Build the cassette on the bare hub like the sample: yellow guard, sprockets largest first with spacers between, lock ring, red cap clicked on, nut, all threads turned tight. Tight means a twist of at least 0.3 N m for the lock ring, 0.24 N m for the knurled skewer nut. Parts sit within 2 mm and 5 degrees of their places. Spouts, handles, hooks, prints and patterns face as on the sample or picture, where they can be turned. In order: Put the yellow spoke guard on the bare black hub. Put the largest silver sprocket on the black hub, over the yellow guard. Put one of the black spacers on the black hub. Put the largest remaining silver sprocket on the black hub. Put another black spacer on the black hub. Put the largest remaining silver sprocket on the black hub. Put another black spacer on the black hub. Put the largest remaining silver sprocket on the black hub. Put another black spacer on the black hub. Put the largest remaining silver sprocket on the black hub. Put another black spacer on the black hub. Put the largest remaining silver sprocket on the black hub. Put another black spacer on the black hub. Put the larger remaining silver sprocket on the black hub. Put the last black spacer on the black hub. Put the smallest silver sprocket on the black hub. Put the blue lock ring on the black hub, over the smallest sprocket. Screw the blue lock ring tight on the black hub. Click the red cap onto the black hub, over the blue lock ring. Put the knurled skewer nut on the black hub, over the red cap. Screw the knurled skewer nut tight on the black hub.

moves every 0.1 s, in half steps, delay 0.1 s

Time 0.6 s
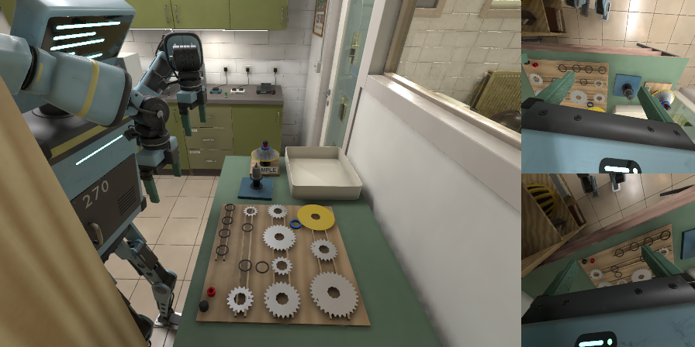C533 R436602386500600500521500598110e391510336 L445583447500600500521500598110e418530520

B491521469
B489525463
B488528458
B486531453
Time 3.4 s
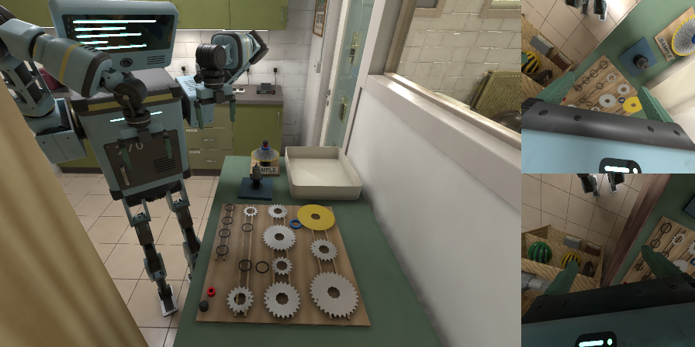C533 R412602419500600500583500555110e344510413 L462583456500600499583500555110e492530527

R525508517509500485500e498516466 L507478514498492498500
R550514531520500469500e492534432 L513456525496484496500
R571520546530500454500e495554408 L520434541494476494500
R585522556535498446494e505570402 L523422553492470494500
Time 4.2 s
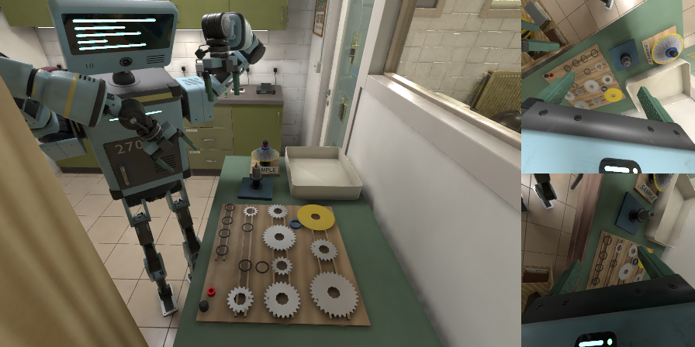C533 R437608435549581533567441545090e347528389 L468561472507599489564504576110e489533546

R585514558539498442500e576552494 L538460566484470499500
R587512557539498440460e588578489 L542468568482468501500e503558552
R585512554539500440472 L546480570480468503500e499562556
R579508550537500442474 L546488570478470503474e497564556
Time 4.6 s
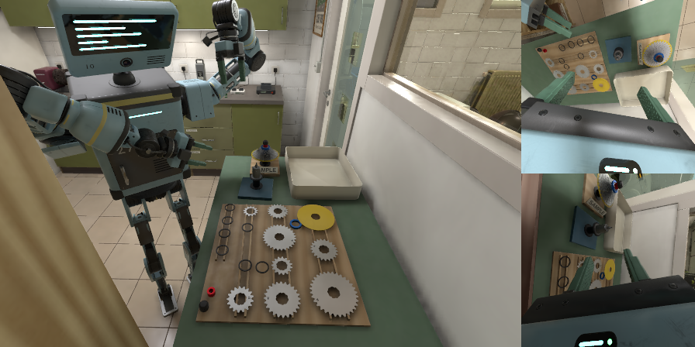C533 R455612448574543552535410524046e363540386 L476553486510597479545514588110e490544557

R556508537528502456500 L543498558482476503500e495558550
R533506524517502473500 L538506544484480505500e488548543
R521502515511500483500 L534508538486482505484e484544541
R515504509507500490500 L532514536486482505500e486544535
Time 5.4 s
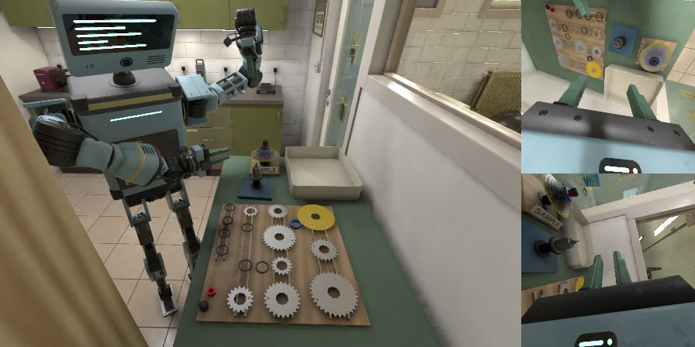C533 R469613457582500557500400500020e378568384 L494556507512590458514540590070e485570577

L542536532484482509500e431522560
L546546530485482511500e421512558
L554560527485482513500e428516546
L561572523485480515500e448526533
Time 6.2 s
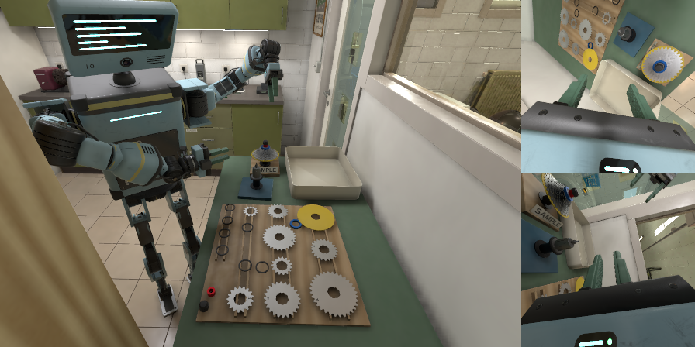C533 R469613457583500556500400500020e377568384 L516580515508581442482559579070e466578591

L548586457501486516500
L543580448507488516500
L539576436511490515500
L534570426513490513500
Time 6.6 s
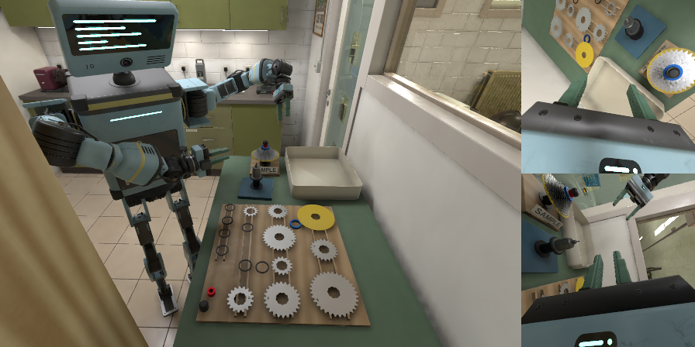C533 R469613457583500556500400500020e377568384 L526598507503582443467555577070e472578588

L528564420515490509500
L521556415516490507500
L519550411518492507500
L517544407520492507500
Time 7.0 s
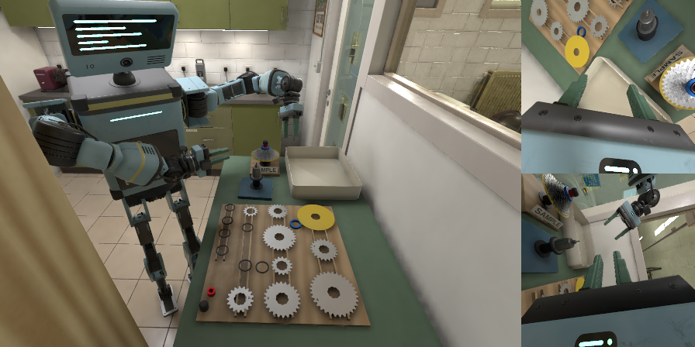C533 R469613457583500556500400500020e377568384 L533612490500588452457543579070e487577576

L513538403522492505500
L509534401524494503500
L507528402524494501500
L505522400526494499500e551528371
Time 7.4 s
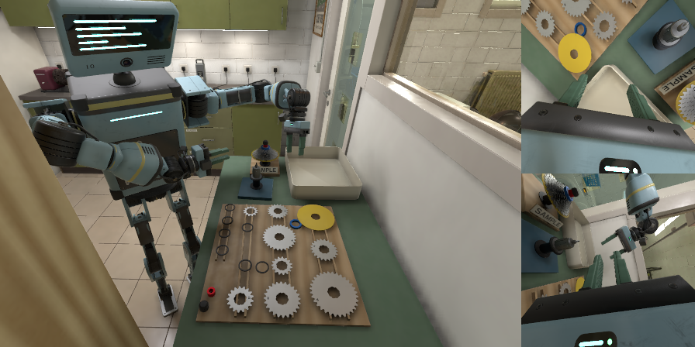C533 R469613457583500556500400500020e377568384 L536620469497594467451527583070e503583555

L503518400526494499500e539514368
L501514398526494499500
L499512404526494497500
L499510414524496497500
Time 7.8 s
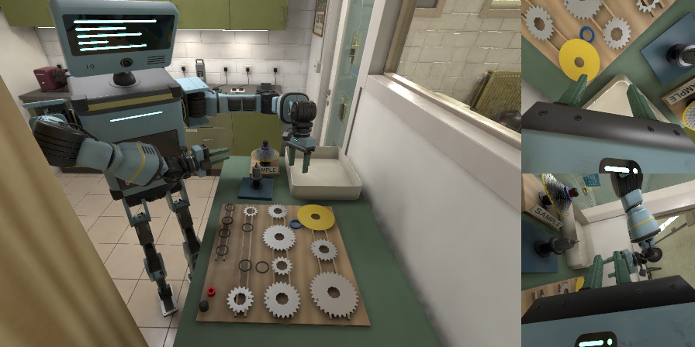C533 R469613457583500556499400500020e377568384 L537625448498599486447511584070e512588526

L498506434516498497500
L500504456510498497500
L501502480
hold
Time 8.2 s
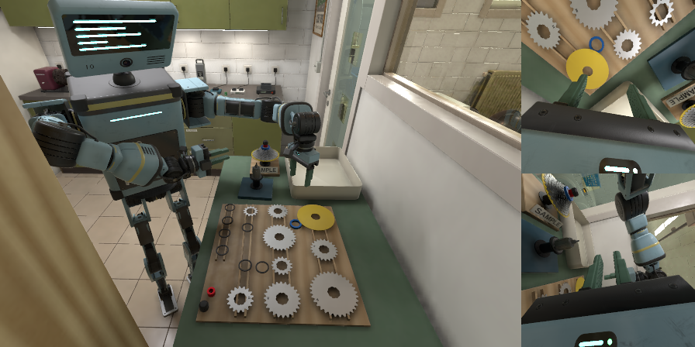C533 R469613457583500556500400500020e377568384 L537626432500600500445500583070e512588504

L500500502500500500500
hold
L504500500500498500500
L526500495500488500500
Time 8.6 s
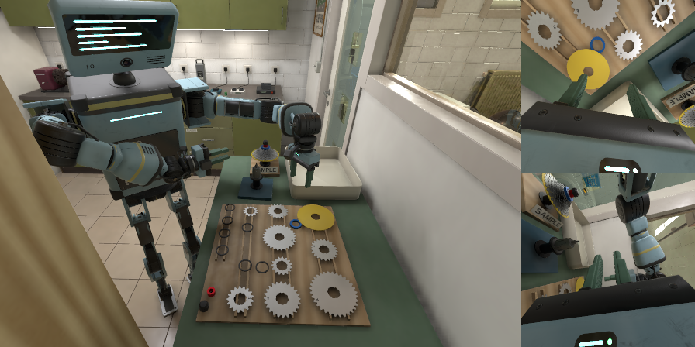C533 R469613457583500556500400500020e377568384 L537626433500600500445500583070e512588504

L544506494500478500497
L544528500500466500500
L534554508500456498500
L518582507500452498500
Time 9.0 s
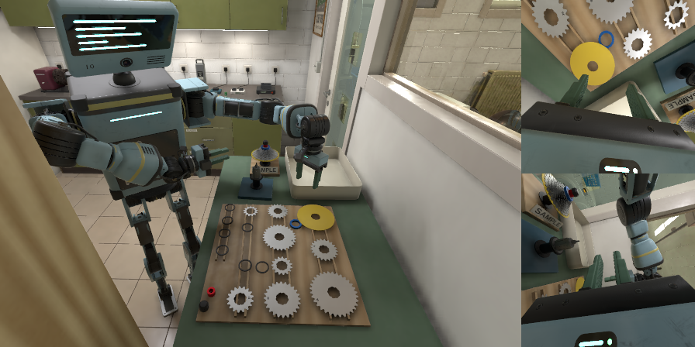C533 R469613457583500556500400500020e377568384 L544628432499600500432499574067e511588500

L506596504500458498500
L500592500500476500500
L498574500498492500500
L498556500
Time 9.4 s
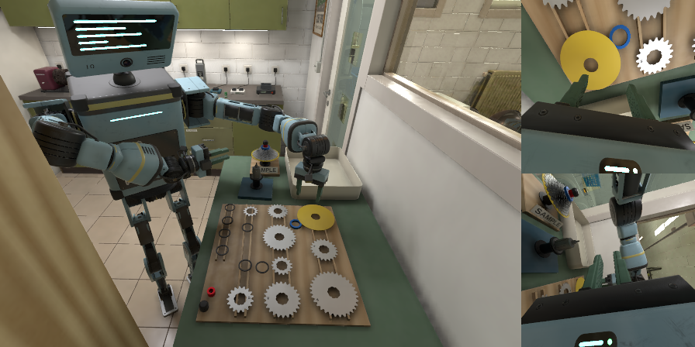C533 R469613457583500556500400500020e377568384 L546647433500600501414499552067e511595501

L500540502
L500520500
hold
hold
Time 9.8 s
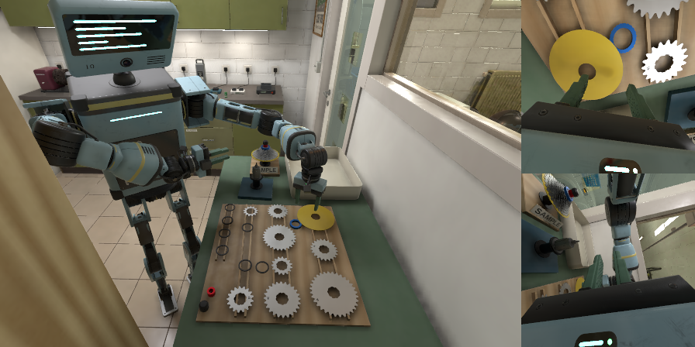C533 R469613457583500556500400500020e377568384 L546656433500600500414500551067e510599501

L500500500
L500506500
L502524502
L502542504
L502544506
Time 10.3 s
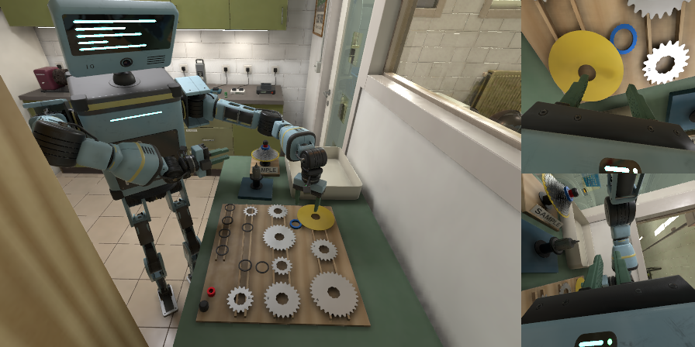C533 R469613457583500556500400500020e377568384 L546658433500600500414500551067e510600501

L500534504
L498520502
L498510500500500500480
L500504500
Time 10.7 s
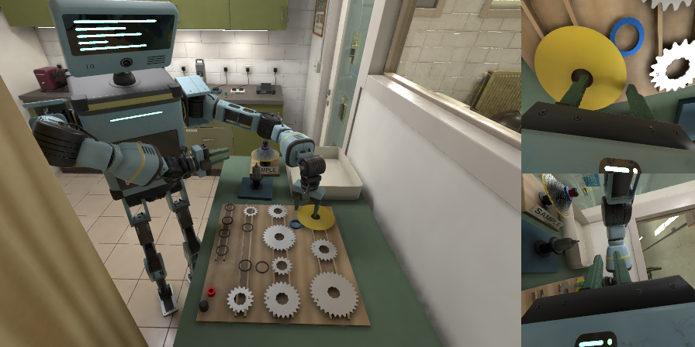C533 R469613457583500556500400500020e377568384 L546666434500600500414500551067e509603501

L502502498
hold
hold
hold
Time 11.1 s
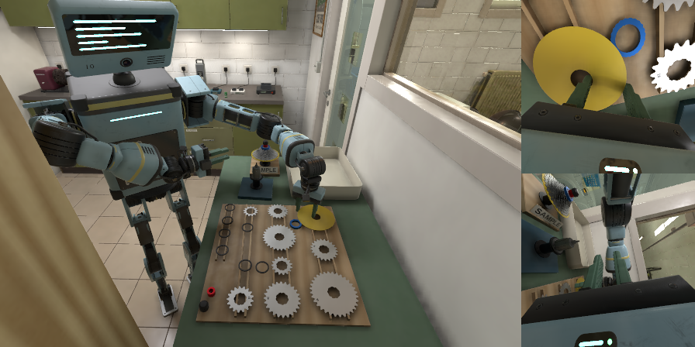C533 R469613457583500556500400500020e377568384 L547666433500600500414500551055e509603500

hold
L500472500
L500440500500502500500
L502408500500510500500
L500392502502520500500
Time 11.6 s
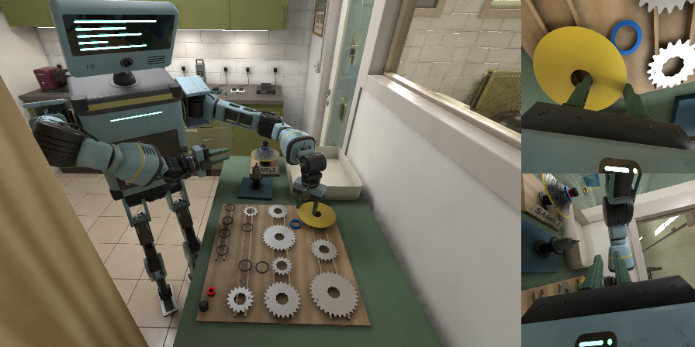C533 R469613457583500556500400500020e377568384 L547660433500600500414500552055e510601501

L498376502500534500500
L490374509500546500500
L466404538500552502500
L438438569502554502500
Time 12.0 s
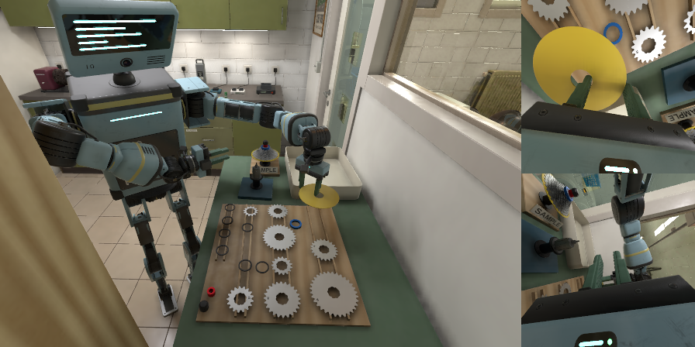C533 R469613457583500557499400500020e377568384 L546635434500600500429501570055e512591503

L421472590502552502500
L413490599500548502500e496490620
L407500603500548502500e487488623
L405502601500548502500e478488613
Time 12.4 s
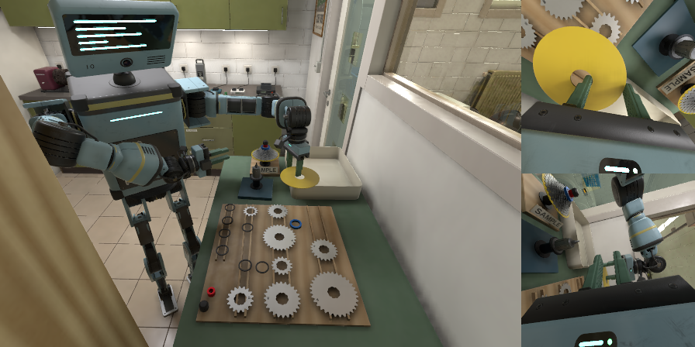C533 R469613457582500557500400500020e378568384 L530626452501600500461501592055e513588525

L407502599500546502500e470486608
L413506595502542504500
L426504580502528504500
L439504565502516502500
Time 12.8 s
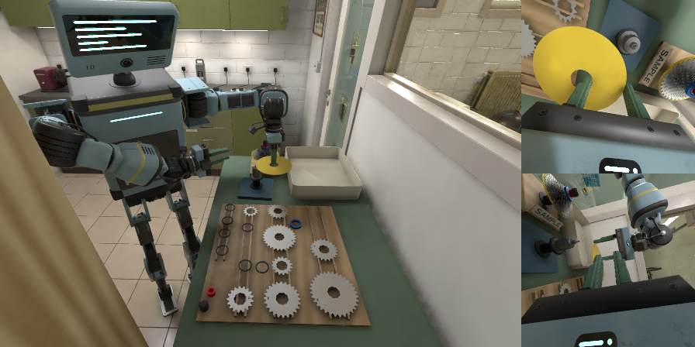C533 R469613457582500557499400500020e377568384 L511626473501600500494500600055e506585549

L455504548500506502500
L464502538
L470502532
L475502527
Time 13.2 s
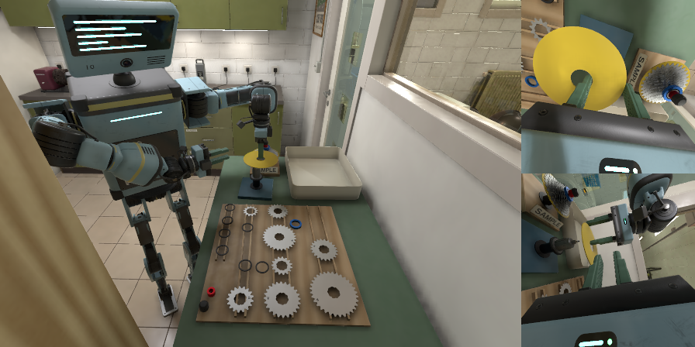C533 R469613457582500557500400500020e377568384 L500627485500600500501500600055e499582562

L485502517
L494500506
hold
hold
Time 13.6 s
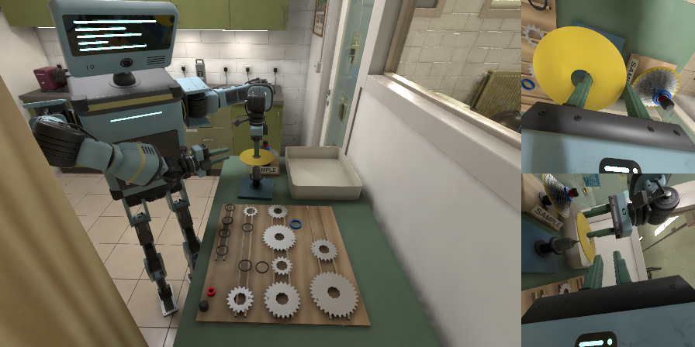C533 R469613457583500556499400500020e377568384 L497627488500600500501500600055e498581564

L500500500
R500502502
R511520509
R523542517
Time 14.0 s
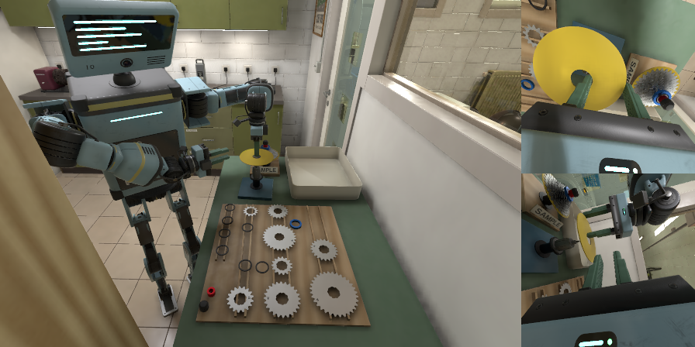C533 R469614458583500556499400500020e378568384 L497627488500600500501500600055e498581564

R529558524
R534560528e527574519
R536548530e521580517
R538528528e517566517
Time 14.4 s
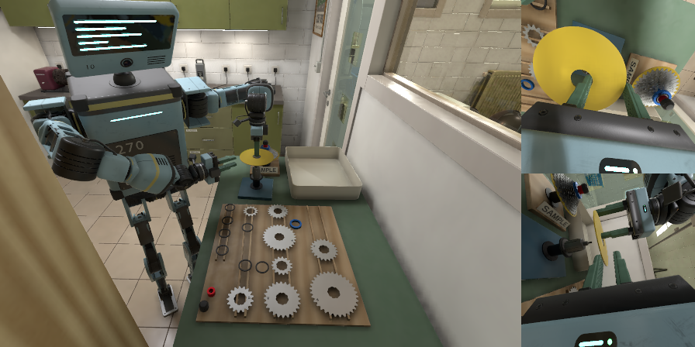C533 R476626463582500557499400500020e384580388 L497627488500600500501500600055e498581564

R535516526500500502500e517542519
R531504522e513528517
R521500513e507524510
R510502505500500500480e500520502
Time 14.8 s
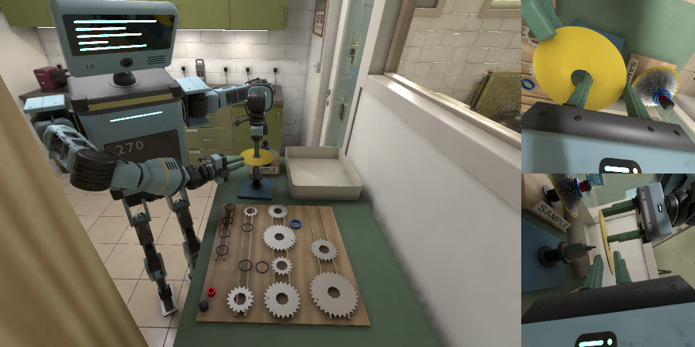C533 R483628469582500557500400500020e387592392 L497627488500600500501500600055e498581564

R504500502e498512500
hold
hold
hold
L500500500500500500510
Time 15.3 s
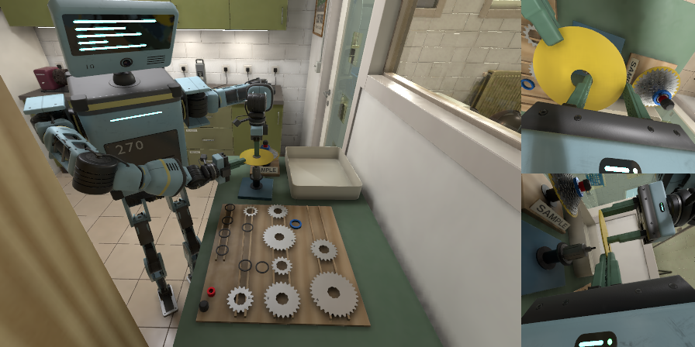C533 R484628469582500557500400500001e387594392 L497627488500600500501500600055e497581564

L500500500500500500507
hold
hold
hold
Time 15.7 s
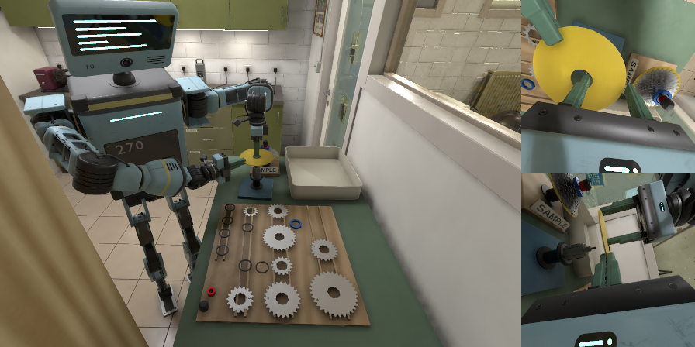C533 R484628469582500557500400500001e387594392 L497628488500600500501500600062e497581565

hold
R500518502
R502536502 L500500500500500500540
R502544502 L500500500500500500540
R502542500 L500500500500500500540
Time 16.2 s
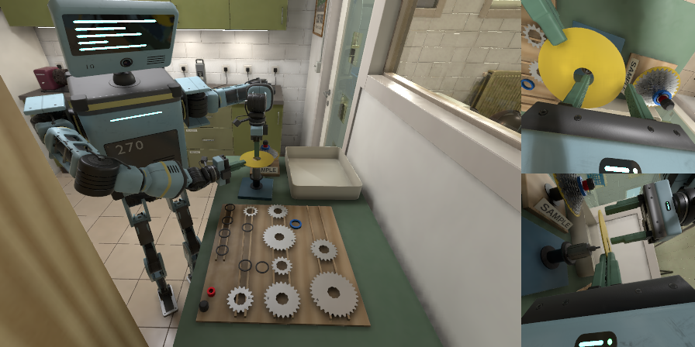C533 R484632469582500557500400500001e387597393 L497628488500600500501500600065e497581564

R500538500e494542504 L500500500500500500531
R500530500e490540503
R500516498
R500504500
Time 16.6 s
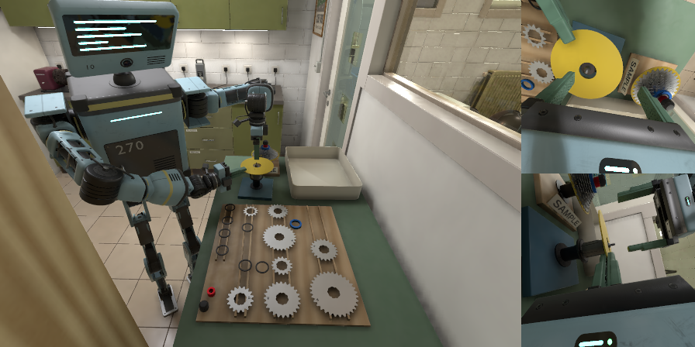C533 R484640469582500557500400500001e386605394 L497628488500600500501500600110e497581564

hold
L500500500
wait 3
R498502498
R496504498
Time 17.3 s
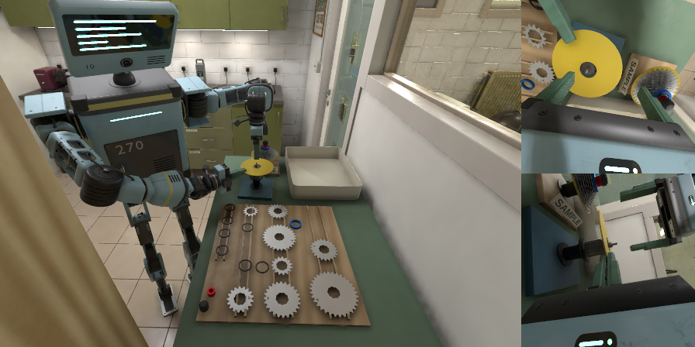C533 R484641469582500557500400500001e386606394 L497627488500600500501500600110e497581564

R498510498
R500512500
R500512500
R500510500
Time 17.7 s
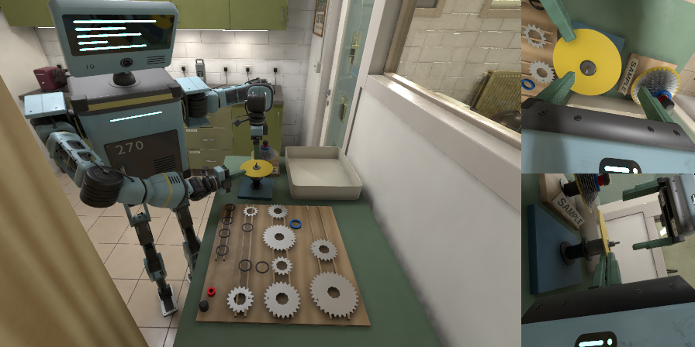C533 R484643469582500557500400500001e386607394 L497627488500600500501500600110e497581564

R500510500
R500510500
R500508500
hold
